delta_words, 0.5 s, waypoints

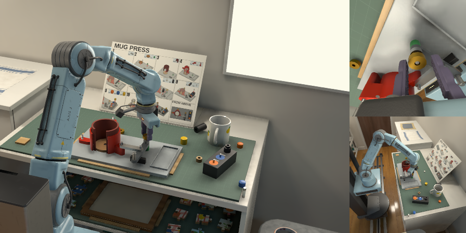R -65 811 1431, -1 100 1, 48 1 -88, 35. Base. Camera 1762, 2 46 89, 100 -5 0

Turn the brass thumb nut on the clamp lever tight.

R left 8 near 16 tipaway 1 ccw 64 B500500500
